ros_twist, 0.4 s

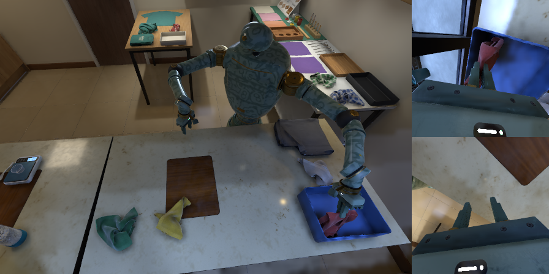R 564 -134 148, 0 0 -100, 100 9 0, 44. L 523 700 168, 36 33 -87, -63 -60 -49, 7. Base. Camera 1045 393 981, -48 -38 -79, -62 79 -1

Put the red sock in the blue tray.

right_twist: {linear: {x: 0.000, y: 0.000, z: 0.000}, angular: {x: 0.00, y: 0.00, z: 0.00}}
right_gripper: {position: 0.044}
left_twist: {linear: {x: -0.057, y: -0.053, z: -0.070}, angular: {x: -0.19, y: 0.20, z: 0.01}}
left_gripper: {position: 0.005}
cmd_vel: {linear: {x: 0.000, y: 0.000}, angular: {z: 0.000}}
